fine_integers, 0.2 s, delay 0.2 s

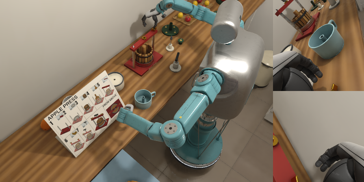R 587 -199 241, 0 0 -100, 98 18 0, 54, tips 16 16 124, 21 85 125, 4 84 125. L 396 414 61, 0 0 -100, -46 89 0, 50, tips 15 -14 125, 21 -79 126, 4 -79 126. Base. Camera 17 974 1221, 31 -52 -80, -87 -49 -2
58722,-19941,24073,20154,24095,-29,5390,1613,1559,12449,2134,8456,12528,426,8442,12522,39648,41428,6067,7438,-30501,61,5025,1529,-1397,12452,2130,-7933,12566,399,-7911,12565,0,0,0

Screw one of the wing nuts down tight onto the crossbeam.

57092,-17008,23995,20657,23673,17,6153,1334,766,12432,2212,8375,12543,432,8406,12483,39625,41431,6093,7441,-30505,56,5066,1547,-1406,12454,2134,-7950,12567,403,-7849,12558,-8,0,0
